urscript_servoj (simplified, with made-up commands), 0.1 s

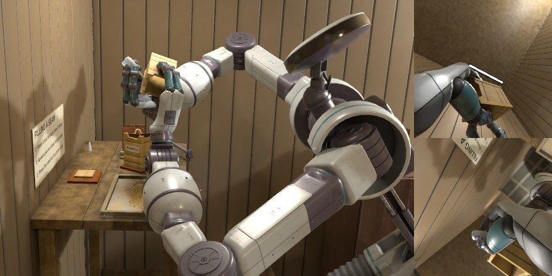R joints -20 127 43 115 -105 -62 23, 701 -103 1228, 2 37 93, 24 90 -36, 10, tips 22 41 153, 30 74 155, 5 68 154. L joints 94 38 -66 120 68 52 -16, 614 -65 1202, 38 -77 51, 37 -38 -85, 68, tips 21 -10 153, 29 -99 154, 6 -99 155. Torso joints 285. Base. Camera 446 1395 1444, 2 -96 -27, -100 -3 4
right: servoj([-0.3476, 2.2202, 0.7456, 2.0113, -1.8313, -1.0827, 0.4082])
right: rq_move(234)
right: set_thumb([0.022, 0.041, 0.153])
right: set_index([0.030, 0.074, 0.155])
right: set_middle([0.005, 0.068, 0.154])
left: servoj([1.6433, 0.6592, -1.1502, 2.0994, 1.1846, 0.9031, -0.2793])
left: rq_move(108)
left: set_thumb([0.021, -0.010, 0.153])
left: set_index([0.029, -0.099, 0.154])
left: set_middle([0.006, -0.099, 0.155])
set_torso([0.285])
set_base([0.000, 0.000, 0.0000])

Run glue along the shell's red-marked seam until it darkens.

right: servoj([-0.3410, 2.2143, 0.7403, 2.0107, -1.8412, -1.0836, 0.4189])
right: rq_move(255)
right: set_thumb([0.027, 0.056, 0.148])
right: set_index([0.029, 0.061, 0.150])
right: set_middle([0.006, 0.060, 0.150])
left: servoj([1.6430, 0.6588, -1.1487, 2.0989, 1.1832, 0.9049, -0.2845])
left: rq_move(140)
left: set_thumb([0.020, -0.052, 0.145])
left: set_index([0.029, -0.074, 0.150])
left: set_middle([0.007, -0.086, 0.152])
set_base([0.000, 0.000, -0.0003])
